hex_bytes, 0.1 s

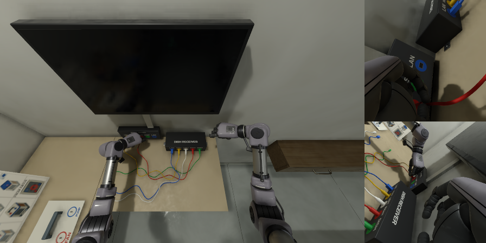R 188 612 325, -27 91 31, -95 -30 8, 10, tips 16 29 108, 22 64 109, 5 43 74, -11 40 66, -27 38 60. L -288 758 362, -4 90 43, -87 18 -46, 0, tips 13 -41 108, 21 -53 110, 5 -45 65, -12 -42 58, -28 -40 52. Base. Head 0 55. Camera 809, 0 82 57, 100 0 0

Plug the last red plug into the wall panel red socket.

800800800800800800E378008008008008008008008008008008008008008008007E97F380681F7CB7FFFFF8067EF7F880080F7F8800800800800800800800800800800800800800800
